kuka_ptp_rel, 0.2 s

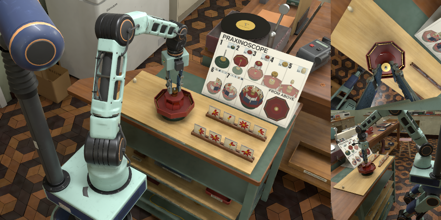R joints -25 30 -26 96 15 57 120, 536 49 956, 0 0 -100, 81 -59 0, 28. Torso joints 327. Base. Camera -506 -549 1996, 61 38 -70, 53 -85 0

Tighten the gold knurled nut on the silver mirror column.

PTP_REL {A1 -2.94, A2 1.12, A3 -4.57, A4 -0.22, A5 3.50, A6 0.88, A7 19.15}
GRIP(0.0)
